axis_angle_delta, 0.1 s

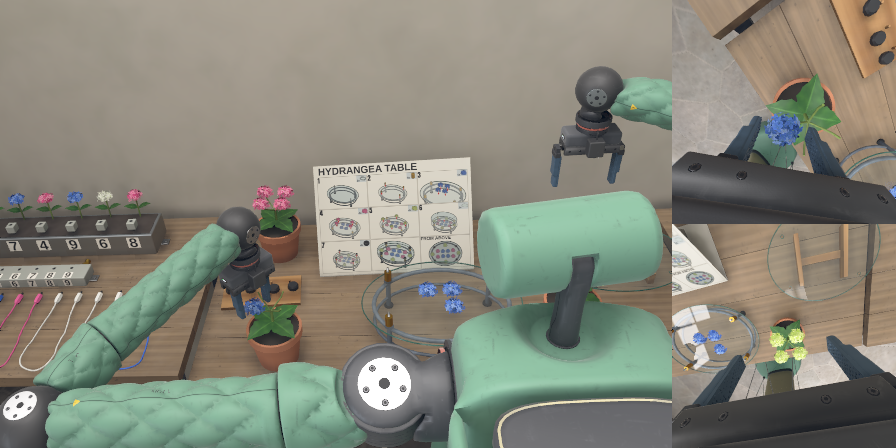R 631 -213 382, 0 0 -100, 0 -100 0, 110. L 482 514 200, 0 0 -100, 70 -72 0, 60. Camera -555 257 1168, 80 5 -59, 1 -100 -7

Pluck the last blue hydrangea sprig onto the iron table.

right position: 0.0 0.0 0.0; rotation: 0.67 -0.74 0.06 0.1
left position: 0.1 0.0 0.0; gripper: 5.7
